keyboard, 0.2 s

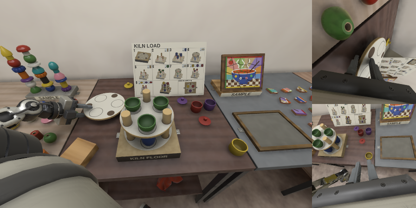R 330 197 135, -21 77 61, 95 1 32, 19. L -329 429 421, 47 63 61, 40 -77 49, 32. Base. Head 32 43. Camera 472, 0 68 74, 100 0 0

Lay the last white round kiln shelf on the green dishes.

L> a1 x10
